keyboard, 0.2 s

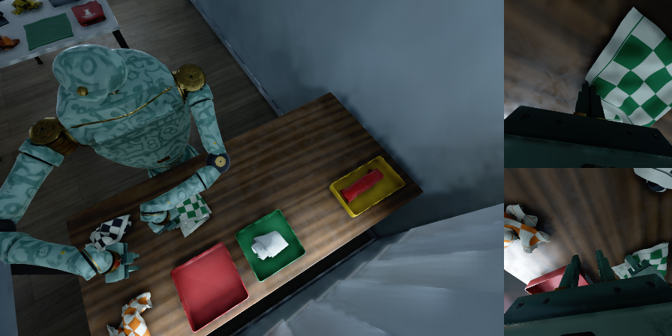R -424 881 35, 14 99 4, -27 0 96, 30. L -342 990 187, 4 100 -5, 72 0 70, 2. Base. Camera 1005, 0 91 42, 100 0 0

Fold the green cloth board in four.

L> d1 r24 w6 e3 z2
